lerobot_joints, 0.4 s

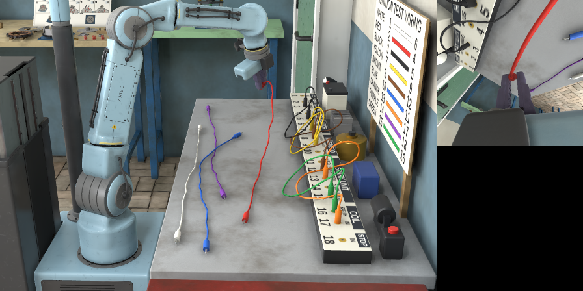R joints -65 13 -39 88 -2 78 44, 458 298 135, 17 28 -95, -66 -68 -32, 10. Torso joints 276. Base. Camera 412 -1302 597, -5 92 -38, 100 4 -1
{"j1.pos": -65.1, "j2.pos": 13.1, "j3.pos": -39.2, "j4.pos": 88.2, "j5.pos": -2.5, "j6.pos": 77.8, "j7.pos": 44.1, "grip.pos": 14, "t1.pos": 276.1, "forward.pos": 0.0, "left.pos": 0.0, "turn_left.pos": 0.0}

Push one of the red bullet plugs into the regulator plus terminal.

{"j1.pos": -68.5, "j2.pos": 17.3, "j3.pos": -41.1, "j4.pos": 80.5, "j5.pos": -11.6, "j6.pos": 78.1, "j7.pos": 37.5, "grip.pos": 0, "t1.pos": 275.9, "forward.pos": 0.0, "left.pos": 0.1, "turn_left.pos": 0.0}
